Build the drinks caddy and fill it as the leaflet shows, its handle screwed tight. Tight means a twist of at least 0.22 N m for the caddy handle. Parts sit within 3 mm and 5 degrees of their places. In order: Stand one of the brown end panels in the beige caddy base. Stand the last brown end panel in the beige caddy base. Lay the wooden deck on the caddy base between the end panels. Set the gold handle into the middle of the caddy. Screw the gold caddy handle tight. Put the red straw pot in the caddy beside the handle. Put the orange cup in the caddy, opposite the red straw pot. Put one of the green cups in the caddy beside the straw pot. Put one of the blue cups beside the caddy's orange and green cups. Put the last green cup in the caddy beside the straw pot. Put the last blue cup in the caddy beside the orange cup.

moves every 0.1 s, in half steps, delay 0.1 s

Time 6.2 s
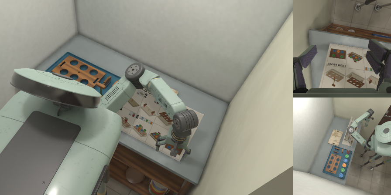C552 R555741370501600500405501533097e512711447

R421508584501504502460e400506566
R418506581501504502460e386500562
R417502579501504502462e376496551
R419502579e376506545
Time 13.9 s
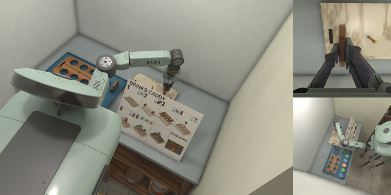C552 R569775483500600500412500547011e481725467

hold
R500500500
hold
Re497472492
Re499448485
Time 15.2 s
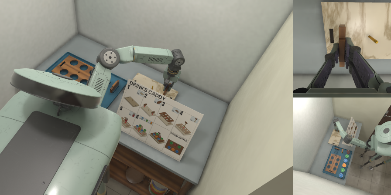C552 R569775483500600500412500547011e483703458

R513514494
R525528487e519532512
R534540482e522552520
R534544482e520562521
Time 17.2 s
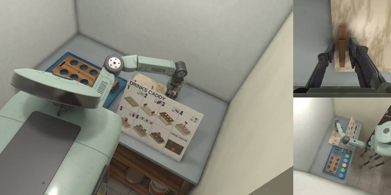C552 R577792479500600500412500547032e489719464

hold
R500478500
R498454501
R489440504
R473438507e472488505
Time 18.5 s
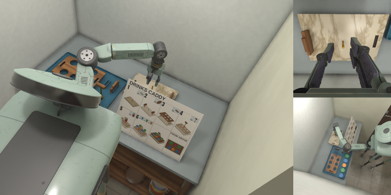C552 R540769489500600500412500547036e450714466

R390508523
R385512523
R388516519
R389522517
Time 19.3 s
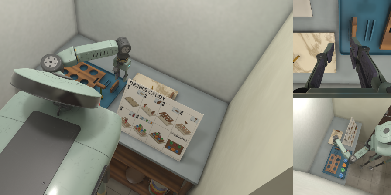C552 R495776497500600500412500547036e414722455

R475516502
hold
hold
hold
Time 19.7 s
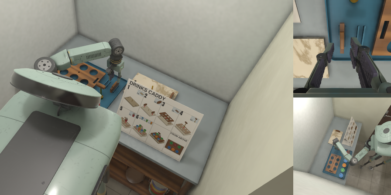C552 R491779497500600500412500547036e412723454

R500520500
R500540500
R502554499
R502556499
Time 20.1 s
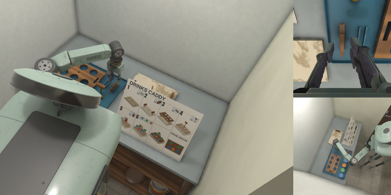C552 R491786497500600500412500547036e411727454

R500548500
R500536500
R500520500
hold
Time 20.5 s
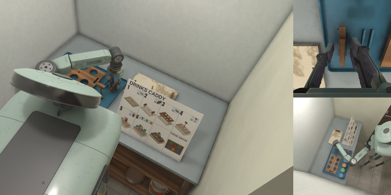C552 R491794497500600500412500547036e411730455

hold
R500498500500500500474
hold
R500500500
hold
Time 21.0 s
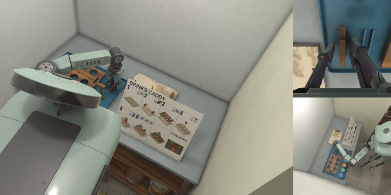C552 R491794497500600500412500547030e411731455

hold
hold
hold
hold
R500478500500500500494
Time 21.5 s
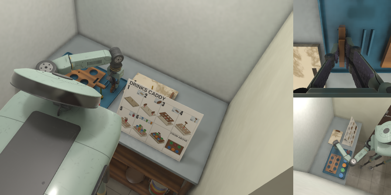C552 R491794497500600500412500547012e411731455

R501456502500500500494
R508438512502500499494
R522430526
R540434543
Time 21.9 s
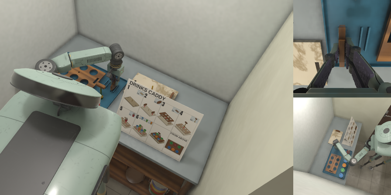C552 R491786498500600500412500547011e412727455

R557446556
R571468560
R577490552
R563506535
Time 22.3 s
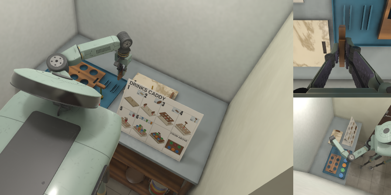C552 R502774509500600499412500547011e426722462

R545510520
R524508509
R509504501500500500500
hold
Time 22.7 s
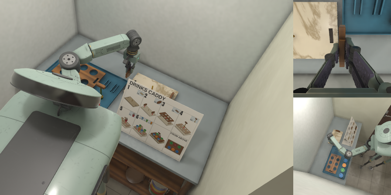C552 R513775514500600500412500547011e437723466

hold
R512514492
R525528485
R534540482
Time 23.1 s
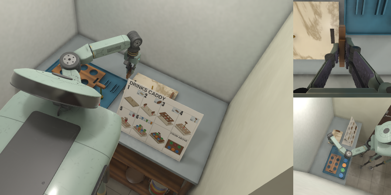C552 R515778513500600500412500547011e438725466

R534544482
R523542486
R512538492
R505530496
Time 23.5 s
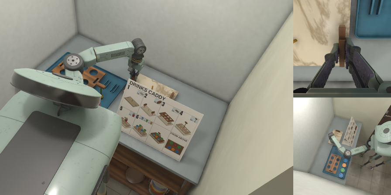C552 R520786510500600500412500547011e440728468

R502524499
R500522500
R498518501
R498510501
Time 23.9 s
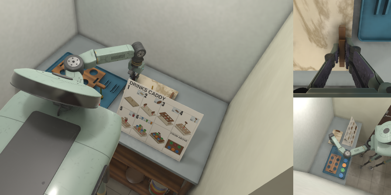C552 R521792509500600500412500547011e440731468

R500504500
hold
hold
R500504500500500500521
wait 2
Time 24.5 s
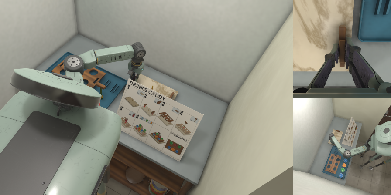C552 R520792509500600500412500547012e440731468

hold
hold
hold
hold
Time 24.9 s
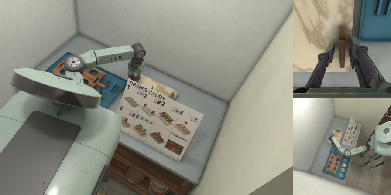C552 R520793510500600500412500547032e440731468

hold
R500478500
R498454501
R488436502500494500500
R474430505500486500500
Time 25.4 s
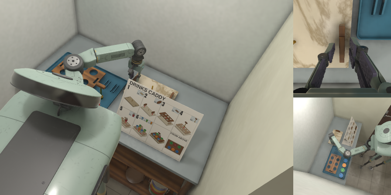C552 R520786510500600500412500547032e440729468

R457436504500474500500
R441446507500464500540
R431458509500460500540e454470476
R427466508500460500540e450472473
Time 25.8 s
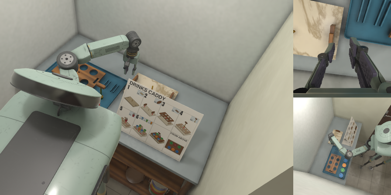C552 R510773511500600500404500527034e434722465

R425472509498462501539e452478472
R421476510498460501500
R421484510500460500500
R418490509500460500500
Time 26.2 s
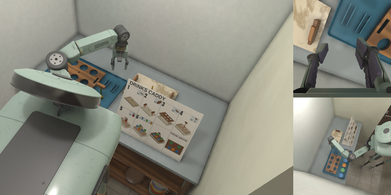C552 R494768513500600500400500499067e424717459

R418496509500460500500
R419500511498462501500
R419504511498462501500
R418506509500460500500
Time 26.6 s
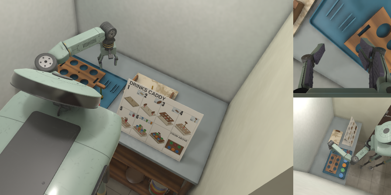C552 R476767515500600500405500470076e414716452

R420510508501460502500
R419516511501460502500
R421520510500460500500
R421522510500460500500
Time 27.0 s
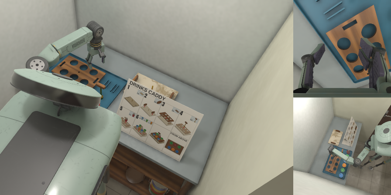C552 R457770517500600500420500440076e404717445

R423526510500460500500
R425530509500462500500
R427536508500462500500
R431538509501462502500
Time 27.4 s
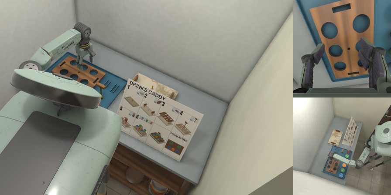C552 R441777519501600500440500420076e398719440

R443536507501472502500
R461530505500486500500
R480518503500494500500
R494506502
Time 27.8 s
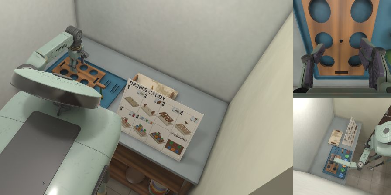C552 R432783520500600500452500412076e395722438

R500500500
hold
R500504500
R500520500
R500540500
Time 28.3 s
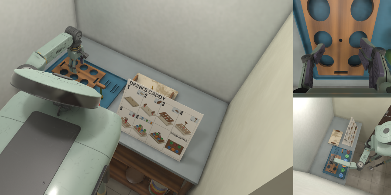C552 R432783520500600500452500412076e395722438

R500550500
R500550500
R502542499e499510503
R502530499e498508501
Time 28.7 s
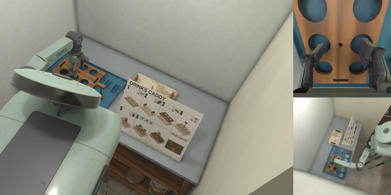C552 R432794520500600500452500412076e394727438

R500516500e501502502
Re501502502
hold
R500498500500500500480
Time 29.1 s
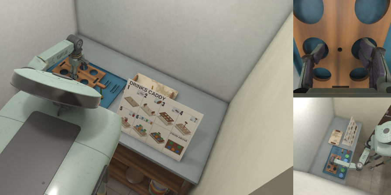C552 R432797520500600500452500412076e394727439

hold
hold
hold
hold
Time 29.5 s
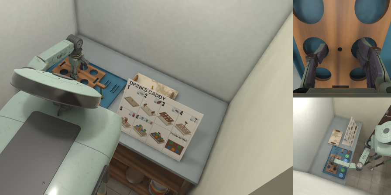C552 R432797520500600500452500412062e394728439

hold
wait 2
R502478499500500500490
R508456499500500500490
R532438500500500500490
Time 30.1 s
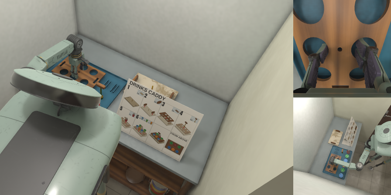C552 R432795520500600500452500412059e394727439

R561436498
R587440495
R597452494
R605462491
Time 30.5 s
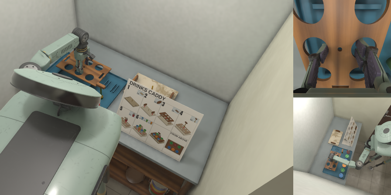C552 R443783520500600500453500412058e399720441

R607468491
R606472489
R610476488
R609480486
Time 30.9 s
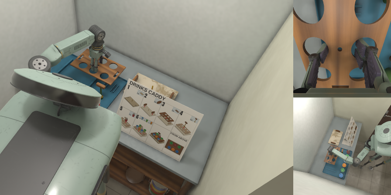C552 R466775518500600500453500412058e408716448

R611484483
R605486481e553512537
R609490479e558518539
R610494477
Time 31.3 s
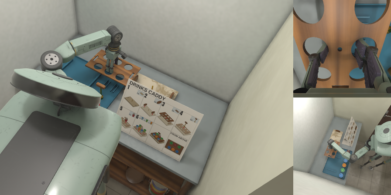C552 R489772514499600500453500412058e420715456

R612496474
R609498471
R609502467
R604506464
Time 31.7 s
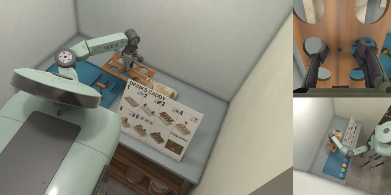C552 R515771508499600500453499412058e439715464

R603508462
R596514461
R589516459
R569516466
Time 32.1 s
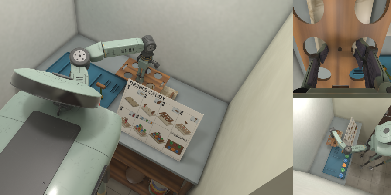C552 R537774500499600500452499412058e455716467

R547512476
R521506488
hold
R499500498
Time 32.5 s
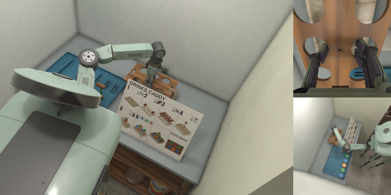C552 R545776496500600500453500412058e459717467

hold
R502500499
R511510494
R517522488
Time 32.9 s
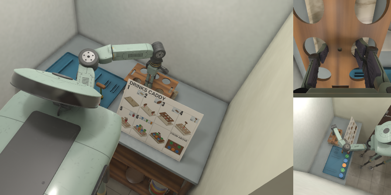C552 R545776495500600500452500412058e459717467

R515530488
R509532495
R504528499
R500522500
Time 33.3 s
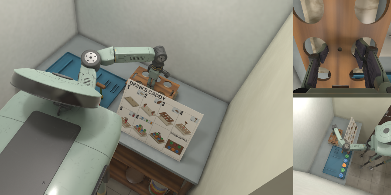C552 R548782493500600500452500412058e461720468

R499512498
hold
R500498500
hold
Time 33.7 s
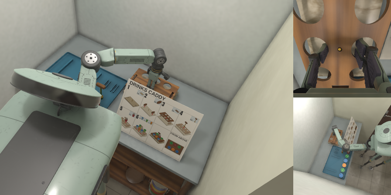C552 R548785493500600500452500412058e461721469

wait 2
R500508500
R500516500
R500520500
R500518500
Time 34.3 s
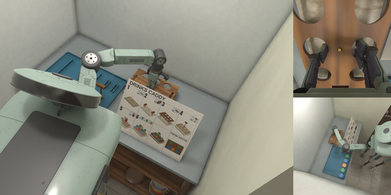C552 R548787493500600500452500412058e461722469

hold
hold
R500506500500500500514
hold
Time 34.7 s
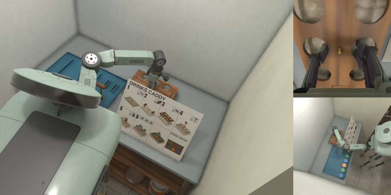C552 R548789493500600500452500412058e461723469

R500502500
hold
hold
hold
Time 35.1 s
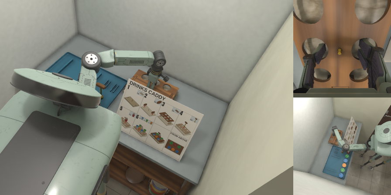C552 R548789493500600500452500412072e461723469

R500478500
R496454499
R478432497
R455428492500500500475
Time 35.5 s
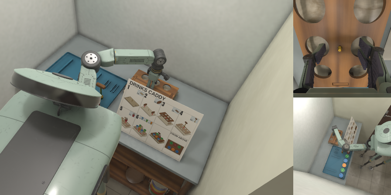C552 R548785493500600500452500412073e461721469

R430428488500498500500
R414436483e416486484
R405446482e412498484
R397452483e407492475
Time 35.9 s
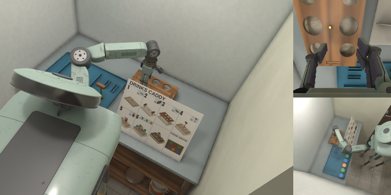C552 R535770491500600501453501412062e448714465

R392458482
R393466478498498501500
R391474478
R388480477
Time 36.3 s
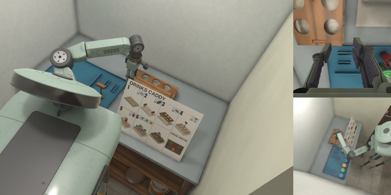C552 R513761487501600501454501411048e427712458

R387486478
R386494476
R392504476498498501500
R402512479e427502430
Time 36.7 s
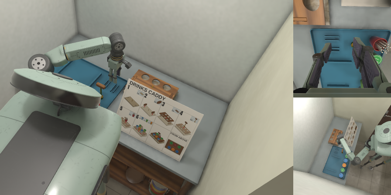C552 R489758482501600501454501411048e407713446

R422516482e444502441
R447514488
R475510494
hold
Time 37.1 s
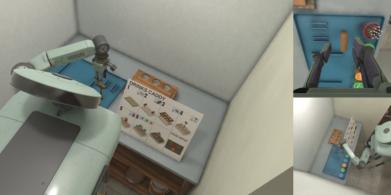C552 R473760478501600500455501411048e395715434

hold
hold
R501518502501502502500
R501536502501504502500
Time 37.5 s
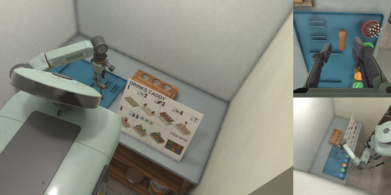C552 R472761478500600500455500411048e394716434

R502548499500504500500
R499550498
R499544498
R500532500
